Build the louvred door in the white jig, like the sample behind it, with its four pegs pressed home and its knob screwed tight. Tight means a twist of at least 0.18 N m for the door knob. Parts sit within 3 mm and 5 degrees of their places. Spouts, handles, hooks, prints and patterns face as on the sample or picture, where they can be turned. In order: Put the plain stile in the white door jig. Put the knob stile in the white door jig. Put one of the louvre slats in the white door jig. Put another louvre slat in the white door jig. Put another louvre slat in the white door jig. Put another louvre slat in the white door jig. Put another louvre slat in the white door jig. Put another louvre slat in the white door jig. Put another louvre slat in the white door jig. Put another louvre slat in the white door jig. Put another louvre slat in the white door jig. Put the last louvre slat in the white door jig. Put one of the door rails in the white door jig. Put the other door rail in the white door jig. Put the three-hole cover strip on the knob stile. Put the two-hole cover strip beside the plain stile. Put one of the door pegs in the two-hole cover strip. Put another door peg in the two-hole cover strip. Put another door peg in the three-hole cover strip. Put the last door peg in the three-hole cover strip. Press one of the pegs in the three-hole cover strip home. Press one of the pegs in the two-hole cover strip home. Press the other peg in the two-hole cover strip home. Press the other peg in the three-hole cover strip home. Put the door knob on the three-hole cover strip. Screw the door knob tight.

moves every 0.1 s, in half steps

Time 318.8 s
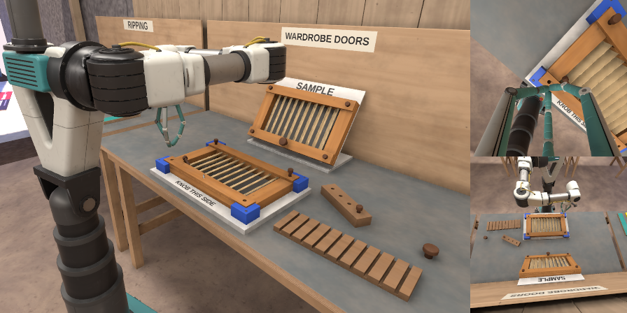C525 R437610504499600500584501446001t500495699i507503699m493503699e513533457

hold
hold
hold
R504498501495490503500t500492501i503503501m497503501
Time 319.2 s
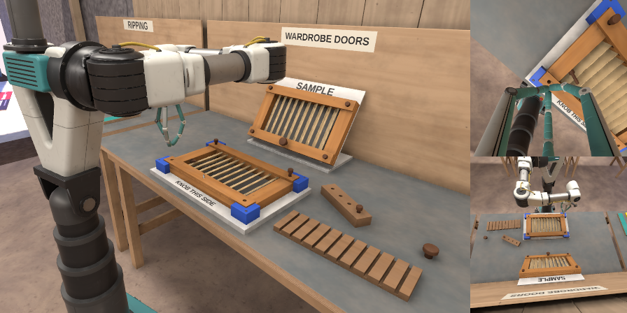C525 R437610504499600500584501446001t500495699i507503699m493503699e513533457

R513498505489476504500t500487501i508506501m492505501
R524500509481458506500m492505500
R533502512475444505500i505503500m495503500
R538502515470436502500
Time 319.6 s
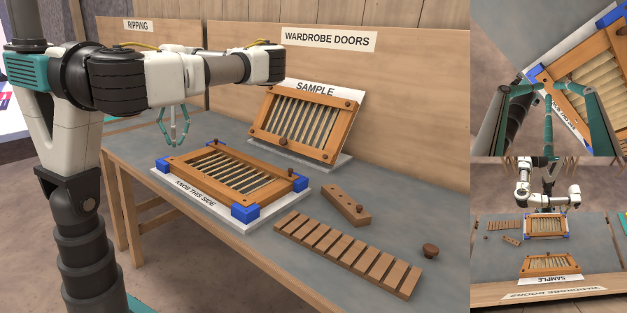C525 R442610505497599489594499467022t500482700i515509700m485508699e513534457

R538502515469430500500
R538502515469428498500
R536502515469428496500e458488543
R535502513468428492500e449464549
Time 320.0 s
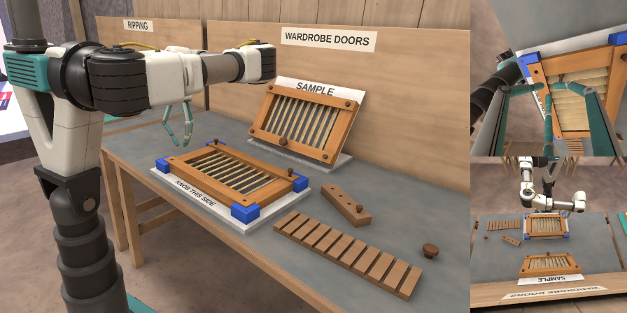C525 R449610506506596472600496507022t500482700i515509700m485508700e508534463

R533504513469428490500e443448551
R529516510475436487500e441450549
R524532507479448488500e451474539
R515546505488466492500
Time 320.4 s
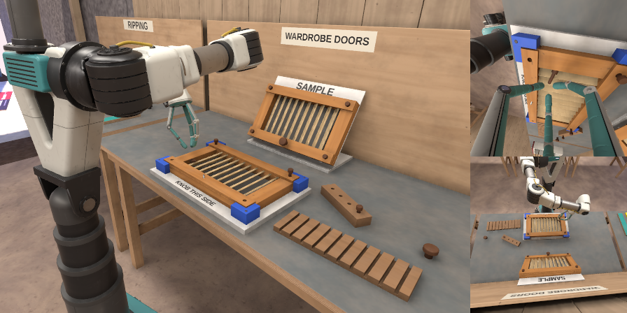C525 R455613507523590463591493541022t500482700i515509700m485508700e498527471

R509550502
R502538500
hold
hold
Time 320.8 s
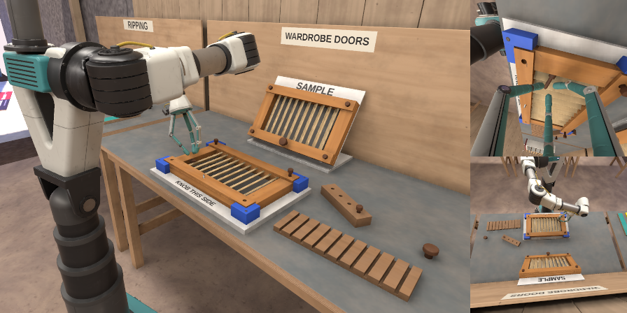C525 R456619508526589463589493546022t500482700i515509700m485508700e496529473

hold
hold
R501510496500498498500
R504522491
R506528489498498498500
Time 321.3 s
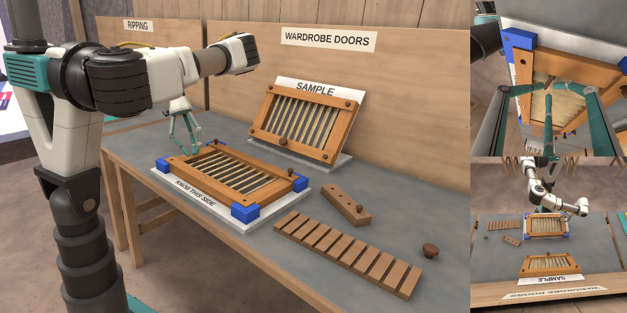C525 R456621507527589463588493546022t500482700i515509700m485508700e496530473

R506528489
R504524489
R504520491
R502514491
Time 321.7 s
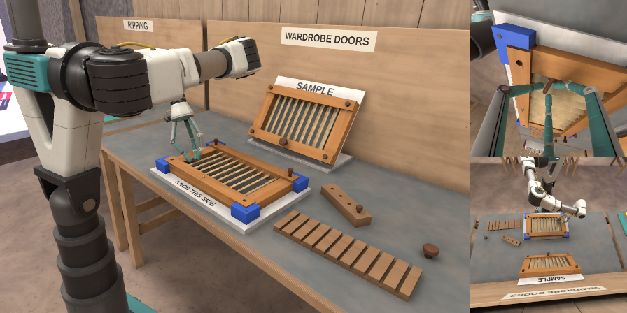C525 R458625506527589462588493546022t500482700i515509700m485508700e497533472

hold
hold
Rt500502501m502499501
Ri499499501
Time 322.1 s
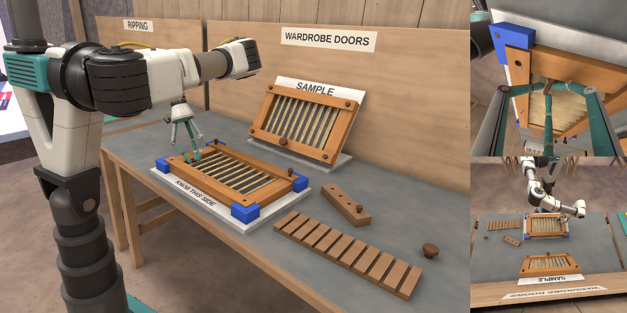C525 R458626505527589463588493546022t500483700i514509699m485509700e497533472

hold
R500502498t500502501i499499500m503498500
Rm503498500
Rt500503501m504498500
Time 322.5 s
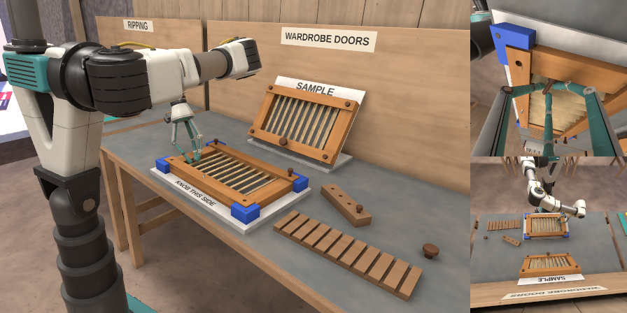C525 R458626505527589463588493546018t500484701i514509700m488507701e497533472

Rt500502500m504498499
Rm504498499
Rm504497499
hold
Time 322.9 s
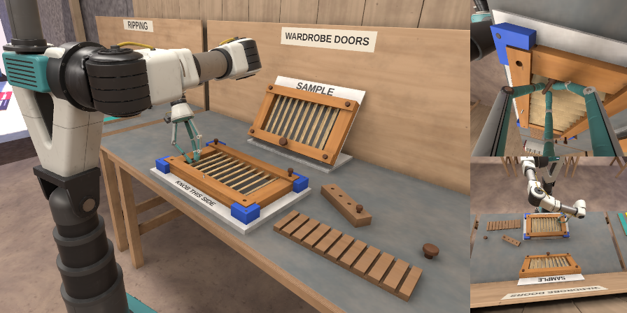C525 R458626505526589462588493546014t500485701i513509699m492505700e497533472

Rm503496499
Rt500501500m504495498
hold
hold
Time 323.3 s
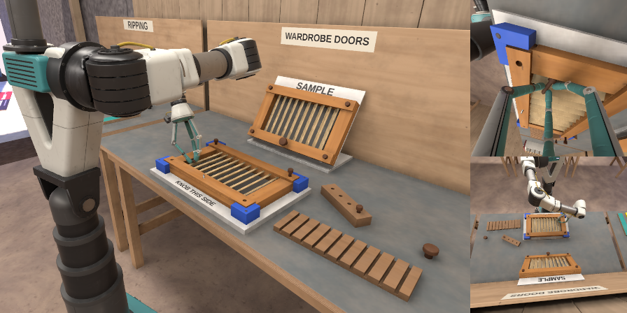C525 R458626505526589462588493546012t500484701i513509699m495503699e497533472

R502500498m502496499
Rm501496499
Rt500501500
R499500496m500497500
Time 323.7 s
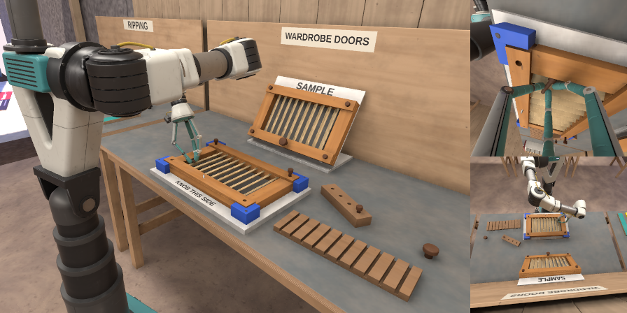C525 R458626505527589462588493546013t500484702i513508699m495502699e498533472

Rm500498500
Rm500499500
Rm499500500
R500500498m500501500
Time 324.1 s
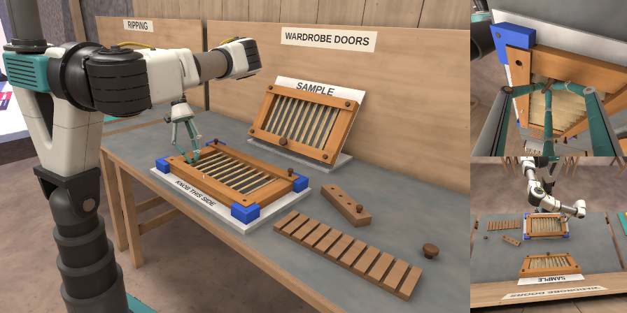C525 R458626505527589462588493546013t500484702i513508699m494503700e498533472

Rt500505499i498498500
Rt500506499i498498501
Rt500506499m500499500
Rt500506498i498498500m500498499
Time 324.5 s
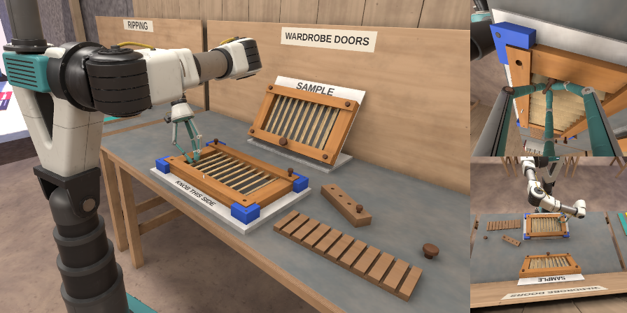C525 R458626505527589462588493546011t500486701i512507700m495505700e498533472

Rt500506498i499499500m499496499
Rt500506498m500495499
Rt500506498
Rm501495500
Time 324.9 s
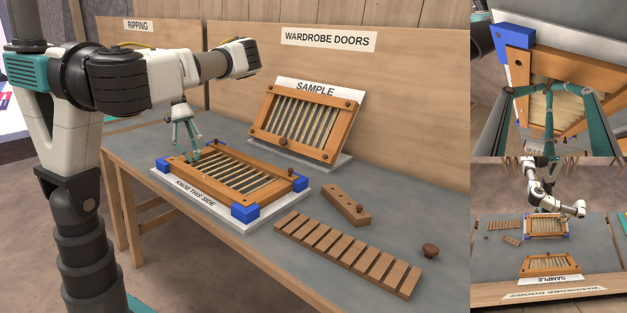C525 R458626505527589463588493546010t500487701i512507700m495505699e498533472

hold
hold
hold
R499494496
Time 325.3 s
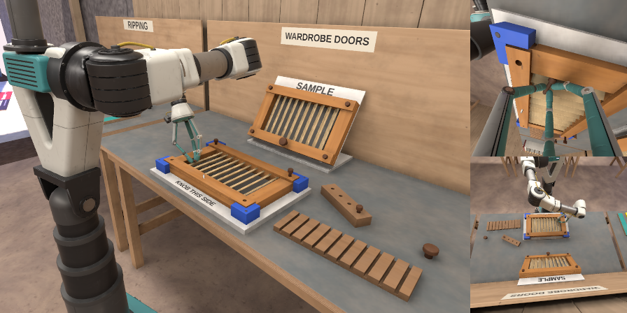C525 R458626505527589463588493546010t500488701i512507700m495505700e497533472

R499490496
R501484496
R500478498t500505499
R500470498i500499500m501496499
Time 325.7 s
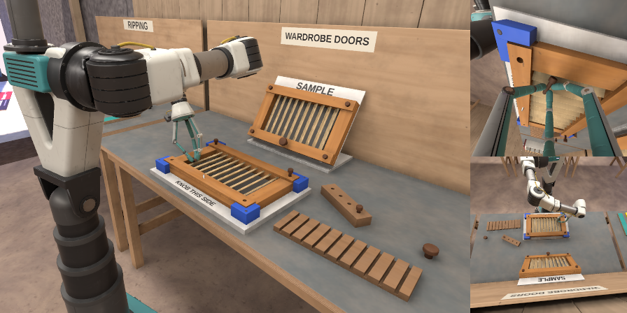C525 R458624505527589463588493546009t500488701i511507700m495505700e498532471

R500462498t500506498
R499458496
R499458496m500496499
R499470496
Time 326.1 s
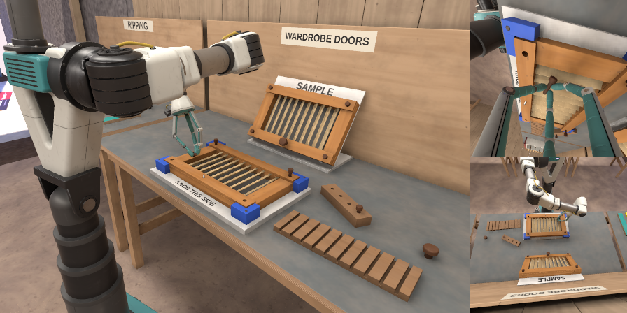C525 R459618504527589463588493546009t500488701i511507700m495506700e499529470

hold
R498492500
hold
hold
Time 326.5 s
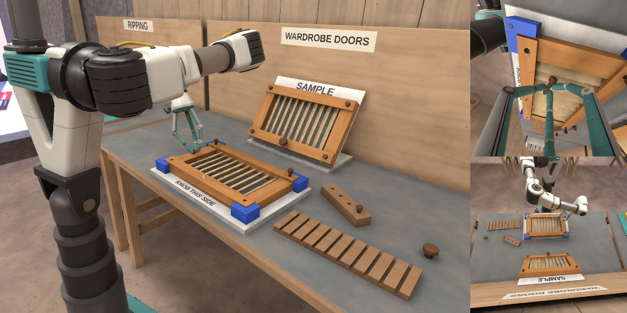C525 R459616504527589462588493546010t500488700i511508700m495506700e499528470

hold
R510488500502498500500
R529480500505496503500
R568480502511494506500
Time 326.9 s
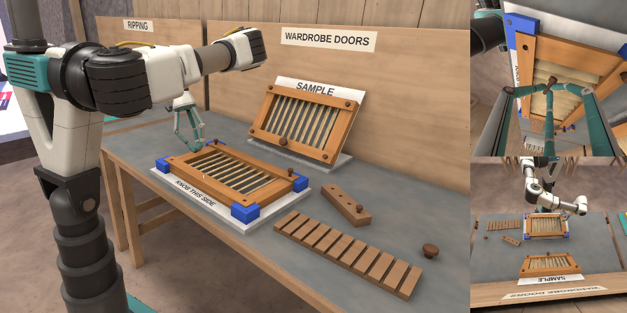C525 R461614505527589464588493547010t500488700i511508700m495506700e500527469

R605486503517490511500
R640492504519486514500
R656494504522484518500e596486382
R664496505522482518500
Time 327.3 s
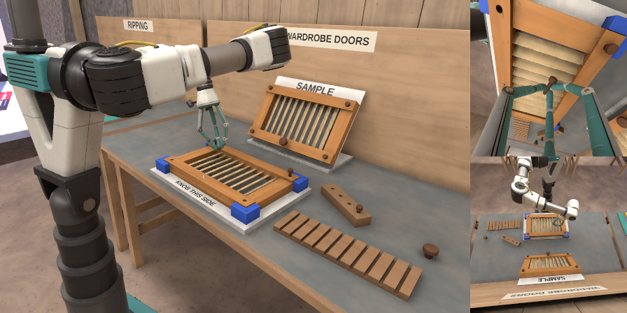C525 R483614507521595476585495553010t500488700i511508700m495506700e514524455

R669496506524482517500
R669496506524482517500
R669496508523482520500
R669496506523482520500
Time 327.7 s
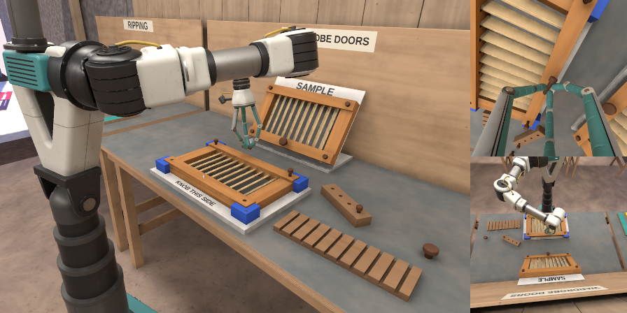C525 R510614509511599490579497561010t500488700i511508700m495506700e527525435

R667500506521480520500
R656512504520482518500
R636530504518484517500
R597552502513488512500
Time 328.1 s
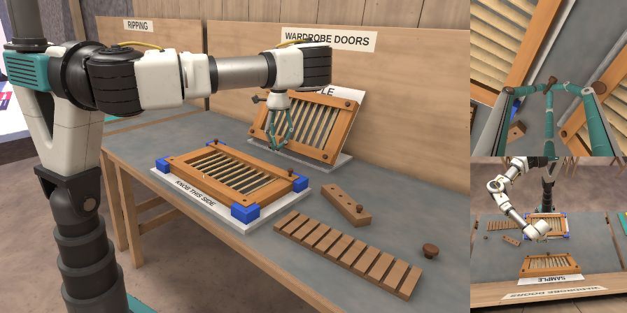C525 R534617511500600500573499568010t500488700i511508700m495506700e532530423

R558566502
R527572501
R508570500502498500500
R500566500
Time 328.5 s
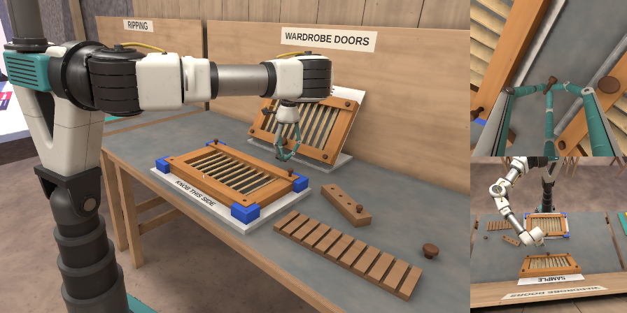C525 R540628511498600503572499570010t500488700i511508700m495506700e532536422

R498558500e496524511
R496540501
hold
hold
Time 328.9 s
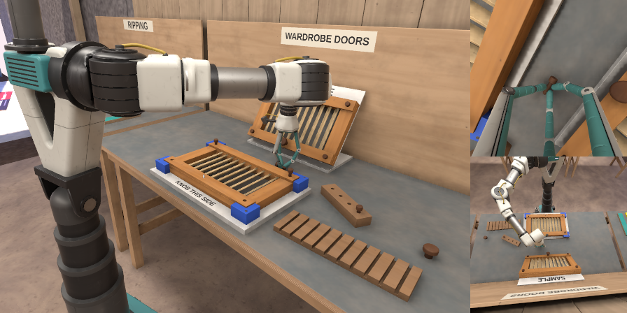C525 R540635512499600503572499570010t500488700i511508700m495506700e531539424

hold
hold
R498502498
R498504498
R498504498
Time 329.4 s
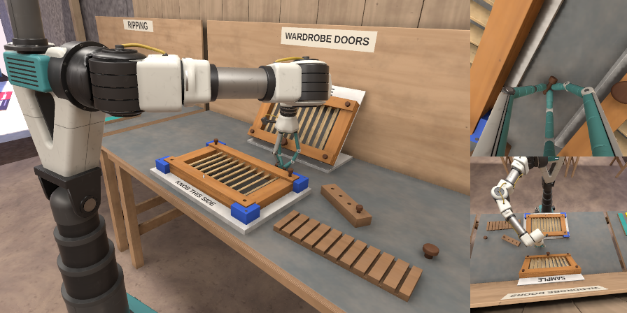C525 R540636511498600503572499570010t500488700i511508700m495506700e531539423

hold
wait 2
Rt500498499i502501499m498501499
hold
Rt500498499
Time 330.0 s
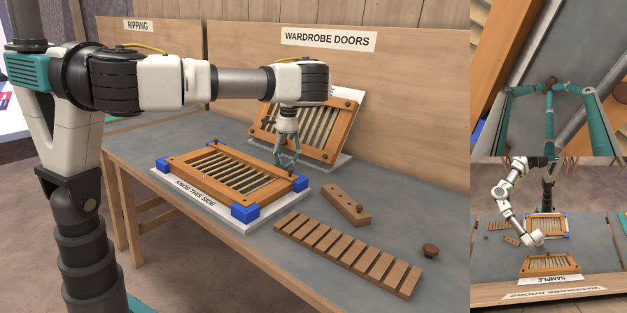C525 R540636511498600503572499570012t500487700i512508699m494507699e531540424

Rt500497500i504502501m497501500
Rt500496500i504502501m496502500
Rt500496500i504502500m496501500
Ri503501500m496501500
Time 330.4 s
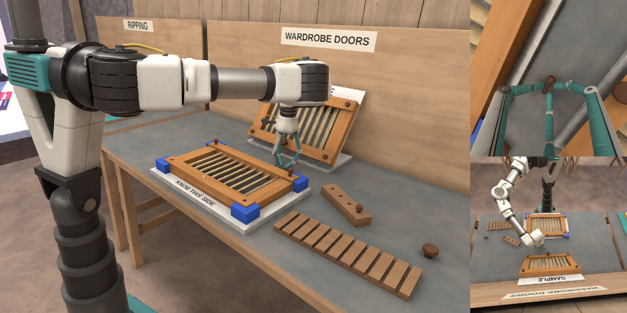C525 R540636511498600503572499570020t500483700i516510700m490508699e531540424

Ri503501500m495501501
Rt500501500
Rt500501500m498500500
hold
